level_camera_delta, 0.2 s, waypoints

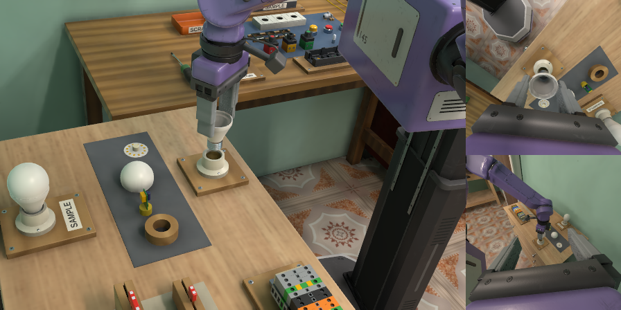R 80 195 970, -23 48 -85, -96 -24 12, 94. L 16 505 746, 0 100 0, -51 1 -86, 55. Camera 626, 5 61 79, 100 -9 0

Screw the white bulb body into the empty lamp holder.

R500500500 L500509501500499501495
